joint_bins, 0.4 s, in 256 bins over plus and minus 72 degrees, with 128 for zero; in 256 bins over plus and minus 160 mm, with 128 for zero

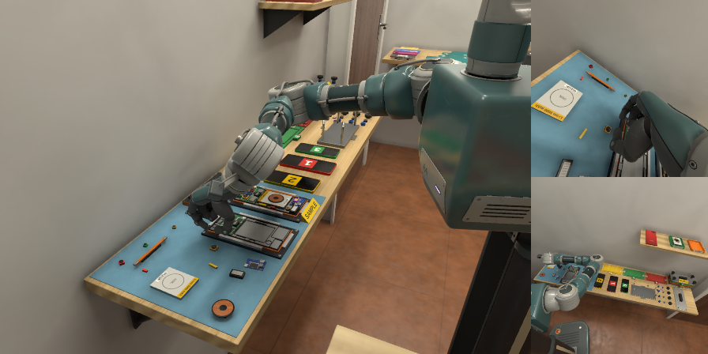R joints 74 30 -86 116 40 -105 104, 501 -33 848, 0 -1 -100, 91 -42 0, 8, tips 18 31 106, 18 64 108, 6 44 74, -10 41 66, -22 39 59. Torso joints 618. Base. Camera 332 595 1325, 8 -87 -48, -100 -9 0

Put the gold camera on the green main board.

123 129 124 126 120 135 128 22 128 128 128 128 128 128 128 128 128 128 128 128 128 128 128 128 128 128 128
